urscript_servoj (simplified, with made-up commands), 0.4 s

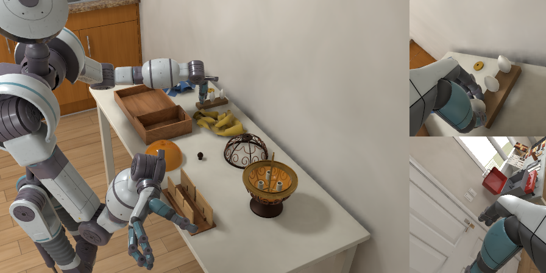R joints 30 -1 22 133 -63 -81 101, 490 -588 479, 69 -68 -25, -70 -72 0, 119, tips 21 -14 152, 30 130 154, 6 130 155. L joints 17 50 -1 82 14 -86 80, 563 761 58, 1 0 -100, -9 -100 0, 23, tips 21 -35 153, 33 -79 155, 9 -80 154. Torso joints 562. Base. Camera 558 -1369 1379, 1 80 -59, 100 1 2
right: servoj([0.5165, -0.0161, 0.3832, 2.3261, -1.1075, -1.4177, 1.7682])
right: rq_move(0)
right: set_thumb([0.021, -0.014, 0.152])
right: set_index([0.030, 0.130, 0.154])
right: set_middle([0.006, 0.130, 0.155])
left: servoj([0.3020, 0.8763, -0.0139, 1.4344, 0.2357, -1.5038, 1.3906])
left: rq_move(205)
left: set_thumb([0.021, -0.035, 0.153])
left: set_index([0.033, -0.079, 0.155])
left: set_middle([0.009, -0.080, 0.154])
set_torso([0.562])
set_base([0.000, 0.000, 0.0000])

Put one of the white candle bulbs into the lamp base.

right: servoj([0.5161, -0.0159, 0.3840, 2.3264, -1.1066, -1.4175, 1.7681])
left: servoj([0.2862, 0.9099, 0.0224, 1.5239, 0.2736, -1.5717, 1.3591])
left: rq_move(236)
left: set_thumb([0.022, -0.046, 0.150])
left: set_index([0.032, -0.074, 0.153])
left: set_middle([0.009, -0.075, 0.153])
